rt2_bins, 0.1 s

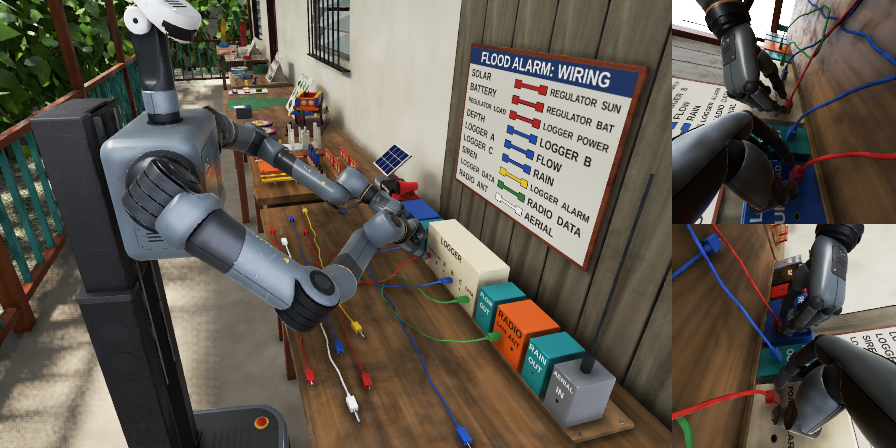R 644 107 888, 65 0 -76, 22 96 19, 10, tips 12 28 123, 25 63 125, 6 45 66, -13 42 58. L 627 238 889, 65 11 -75, -36 91 -19, 10, tips 15 -28 123, 25 -64 125, 6 -44 66, -13 -42 58. Base. Camera 290 -891 1499, 10 89 -45, 99 -12 -1

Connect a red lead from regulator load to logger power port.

0 122 126 136 128 128 126 220 129 129 129 128 127 128 128 129 130 128 127 129 119 132 135 128 128 133 222 128 128 128 128 128 128 128 129 129 128 128 130 128 128 128
